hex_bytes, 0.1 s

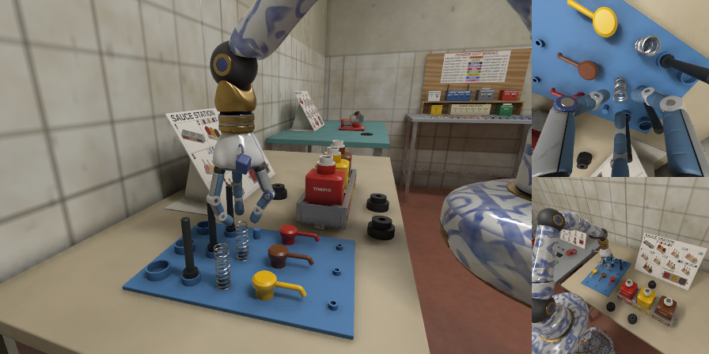R -49 212 482, 0 100 0, -94 0 34, 36, tips 0 -26 146, 23 13 147, -22 13 147. Base. Camera 314, 0 29 96, 100 2 0

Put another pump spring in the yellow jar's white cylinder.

806804858800800800BEF800800800800800800800800800800800800
